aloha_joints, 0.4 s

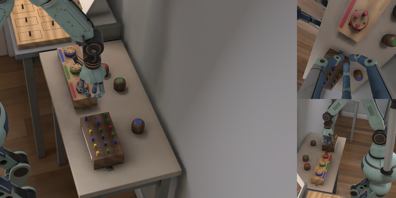R joints 8 17 120 2 35 -10, 390 -57 122, 0 0 -100, 100 0 0, 15, tips 0 -16 147, 13 7 146, -13 8 146. Torso joints 271. Base. Camera 84 -1274 1427, 28 63 -72, 94 -33 7
[0.143, 0.304, 2.098, 0.040, 0.603, -0.177, 0.11, 0.000, -0.016, 0.147, 0.013, 0.007, 0.146, -0.013, 0.008, 0.146, 0.271, 0.000, 0.000, 0.000]

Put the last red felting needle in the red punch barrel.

[0.335, 0.383, 1.962, 0.069, 0.664, -0.389, 0.11, 0.000, -0.016, 0.147, 0.013, 0.007, 0.146, -0.013, 0.008, 0.146, 0.271, 0.000, 0.000, 0.000]
